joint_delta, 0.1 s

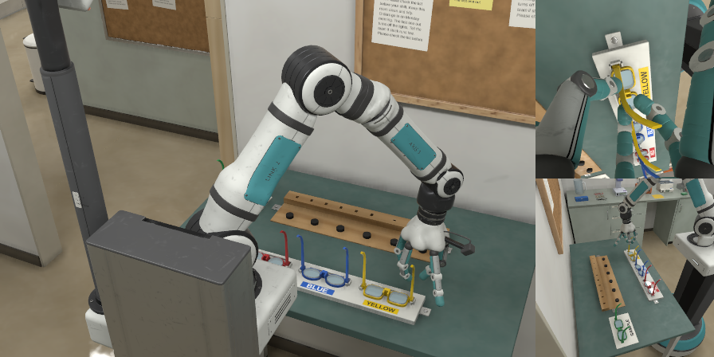R joints 41 29 112 0 50 -155, 397 -293 104, -14 12 -98, -40 90 16, 21, tips 0 -18 147, 107 -35 134, 11 15 146, -11 15 146, -109 -35 133. Torso joints 731. Base. Camera -775 -559 1146, 74 40 -55, 44 -89 -5

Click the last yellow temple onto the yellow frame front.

R498500498500502502501t500500500i506498494m500501501r500500500l498499498
